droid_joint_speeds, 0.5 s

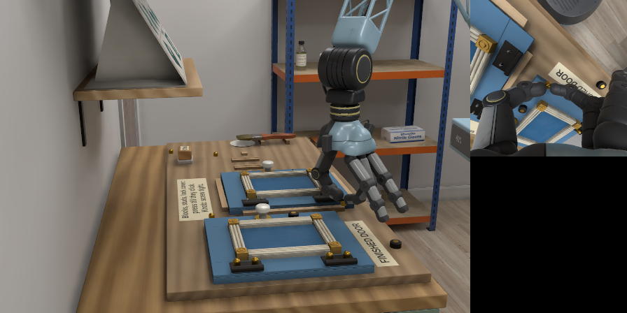R joints 11 27 40 127 -26 35 -85, 512 203 67, -3 3 -100, -67 74 4, 5, tips 0 -16 158, 30 118 163, 0 12 160, -30 113 165. Torso joints 529. Base. Camera 743 1292 507, 0 -95 -30, -100 1 -1

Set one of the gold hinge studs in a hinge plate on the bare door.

[0.48, 0.09, 0.21, -0.03, -0.23, 0.12, -1.09, 0.99, 0.000, 0.000, 0.000, 0.000, 0.000, 0.000, 0.000, 0.000, 0.000, 0.000, 0.000, 0.000, 0.000, 0.000, 0.000, 0.000]
